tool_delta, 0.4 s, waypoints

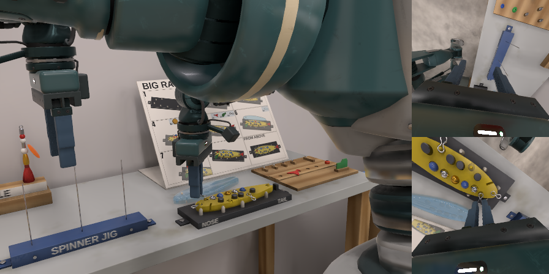R -30 294 743, 0 100 0, -27 0 -96, 9. L -216 140 520, 0 100 0, -53 0 85, 63. Base. Camera 341, -1 23 97, 100 3 0

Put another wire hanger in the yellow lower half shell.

R500501506500500496515 L500500500 B500500500
